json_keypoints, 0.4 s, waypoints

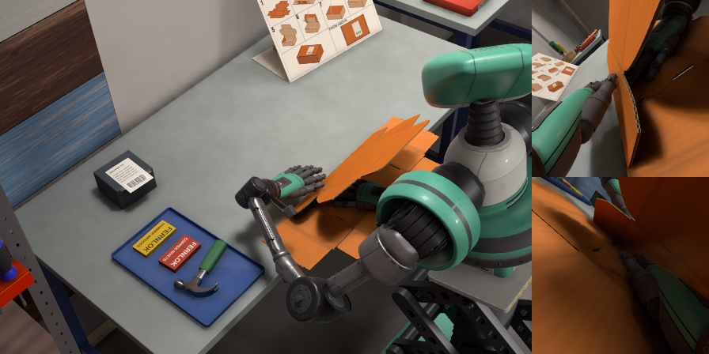R 384 -13 725, 44 13 -89, 86 23 46, 29, tips 56 103 75, 26 143 97, 5 152 104, -18 144 98, -40 122 86. L 488 79 771, -2 -27 -96, 1 96 -28, 25, tips 51 -107 72, 26 -141 100, 4 -153 102, -18 -145 98, -40 -123 85. Base. Camera -350 1028 2140, 50 -50 -70, -75 -66 -6
{"right": {"points": [331.4, -28.1, 832.1, 363.3, -18.8, 714.2, 405.2, -7.4, 736.5], "thumb": [55.9, 103.4, 75.2], "index": [26.4, 142.9, 97.2], "middle": [5.0, 151.8, 103.5], "ring": [-17.7, 144.4, 97.7], "little": [-39.8, 122.2, 85.9]}, "left": {"points": [490.3, 111.7, 886.3, 488.8, 100.4, 764.7, 488.2, 57.0, 777.2], "thumb": [51.0, -106.8, 71.6], "index": [26.3, -141.0, 100.2], "middle": [4.0, -153.0, 101.9], "ring": [-18.0, -144.8, 97.6], "little": [-39.8, -123.1, 85.1]}, "base": [0.0, 0.0, 0.000]}

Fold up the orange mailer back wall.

{"right": {"points": [337.2, -28.9, 824.7, 364.6, -21.9, 705.7, 406.1, -10.7, 725.3], "thumb": [56.9, 103.0, 75.1], "index": [26.6, 139.5, 100.7], "middle": [3.6, 149.9, 106.2], "ring": [-16.7, 140.3, 101.6], "little": [-39.5, 122.3, 84.8]}, "left": {"points": [488.3, 111.6, 883.6, 487.9, 105.3, 760.7, 486.4, 53.1, 775.4], "thumb": [67.2, -97.5, 75.6], "index": [26.6, -143.5, 96.8], "middle": [4.2, -153.2, 102.7], "little": [-40.3, -122.9, 85.0]}}
